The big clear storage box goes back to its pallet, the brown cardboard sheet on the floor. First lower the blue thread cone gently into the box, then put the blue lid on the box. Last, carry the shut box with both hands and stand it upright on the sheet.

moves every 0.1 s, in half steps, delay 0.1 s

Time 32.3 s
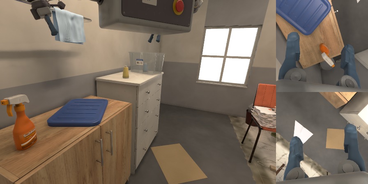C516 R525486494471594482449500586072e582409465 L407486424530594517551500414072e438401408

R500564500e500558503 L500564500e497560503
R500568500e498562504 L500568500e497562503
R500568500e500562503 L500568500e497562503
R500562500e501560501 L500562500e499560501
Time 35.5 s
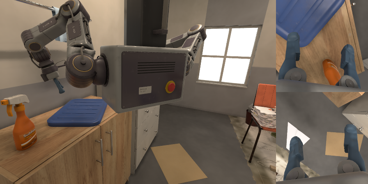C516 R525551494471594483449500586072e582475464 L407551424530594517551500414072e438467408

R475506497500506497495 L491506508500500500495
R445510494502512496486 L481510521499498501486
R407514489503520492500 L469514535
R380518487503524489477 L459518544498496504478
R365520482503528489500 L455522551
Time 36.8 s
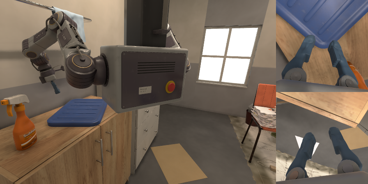C516 R476559488482598496482501598023e536474473 L390559442525596516554500416023e422478411

R400572499503516494489 L438572545500498503489
R419592508503510497500 L434592541
R436606514501506499490 L433606536500500503490
R451604516 L437604529
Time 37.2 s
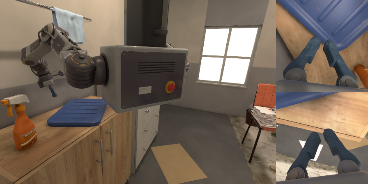C516 R459569487486599498492501600006e517483471 L381568449524596515555499416005e412490411

R463590513 L444592523
R477560511 L463562513501498501500
R487534507
L490514501
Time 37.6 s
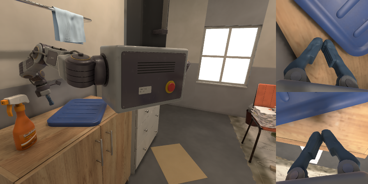C516 R452583489487599498494501600000e508495471 L372583454524596514555499416000e403509408

R500504503501500501500
hold
R500500500
hold
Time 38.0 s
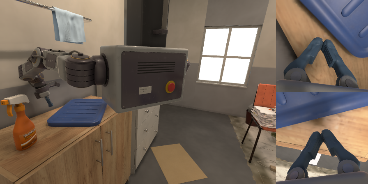C516 R452585489486599499494500600000e508497471 L371584454523596515555500417000e402511408

hold
L501500501
hold
hold
hold
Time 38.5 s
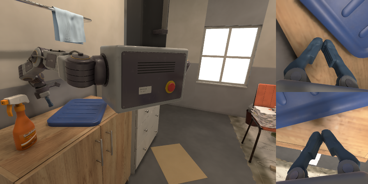C516 R452585489486599499494500600000e508497471 L371584454523596515555500417000e402511408

hold
R500516500 L500516500
R500534500 L501534501
R501556499e493544510 L501558501
R500568497 L501570501
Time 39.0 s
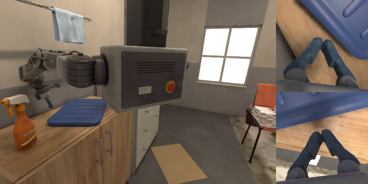C516 R452587490486599499494500600000e507498472 L371587454523596515555500417000e402512408

R496566498 L504566502
R490554498 L510554502
R483534497 L515534505
R479514495 L518516505
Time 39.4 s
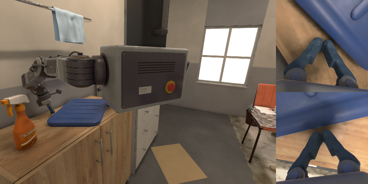C516 R451597489486599499494500600000e505506472 L372597454523596515555500417000e402520408

R483498497 L515498505
R492482497 L511482503
R499454493 L516454502
R505428490 L520430501
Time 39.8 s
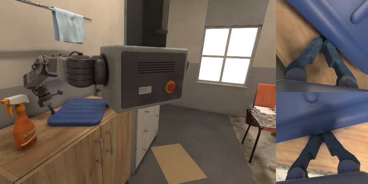C516 R450597489487599499494500600000e504508471 L374597454522596515556500417000e403519409

R506418489 L524418499
R506424489 L523424498
R503448489 L518448499
hold
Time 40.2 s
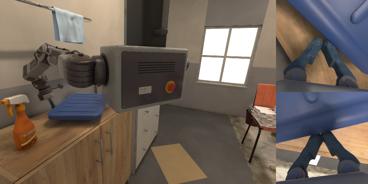C516 R452586489487599500494499600000e507499472 L376586453522596515556500417000e406507412

hold
L510494505
R492496494
hold
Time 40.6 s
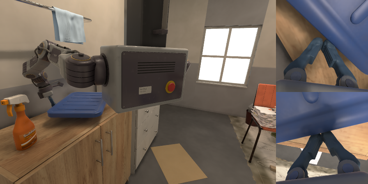C516 R452584488487599500494500600000e508496472 L376584453522596515556500417000e407504412

R494494494 L511496506
R509476497 L525478506
R527454499 L547456505
R549424503500496503500 L571426505501498499500
